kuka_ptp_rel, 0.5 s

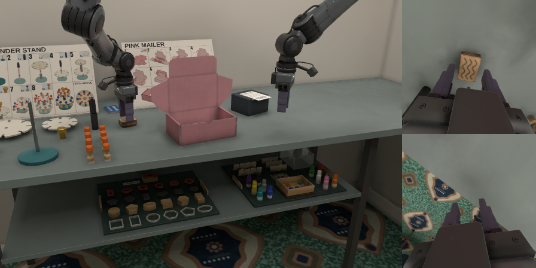R joints -24 63 -52 116 -17 -50 36, 85 -291 122, 0 0 -100, 77 -64 0, 40. L joints 7 17 -27 68 -40 -60 -15, 381 205 43, 0 0 -100, -98 -22 0, 56. Torso joints 705. Base. Camera -996 374 522, 88 -30 -38, -32 -95 1

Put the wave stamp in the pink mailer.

L: PTP_REL {A1 2.55, A2 -1.26, A3 -3.63, A4 -7.15, A5 4.91, A6 4.33, A7 -2.83}
